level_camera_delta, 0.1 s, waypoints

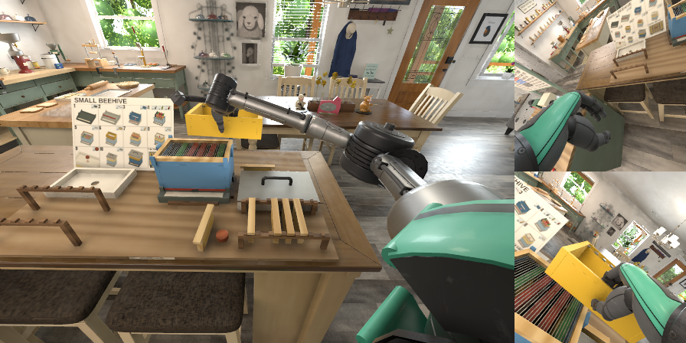R -109 249 633, -4 92 38, -9 -38 92, 11, tips 16 33 124, 21 60 125, 4 57 126, -13 57 122, -26 60 109. L -523 145 -35, 0 100 0, 59 0 -81, 25, tips 15 -26 125, 24 -67 126, 7 -67 126, -10 -40 66, -21 -39 59. Base. Head -36 32. Camera 1417, 1 56 83, 100 -2 0

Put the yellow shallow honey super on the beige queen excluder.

R455498473499494500489t498521492i499488496m501492496r501499499l499499500 L500501500500502500501t500500500i500500500m500500500r500500499l501500500 B500500500 E504500
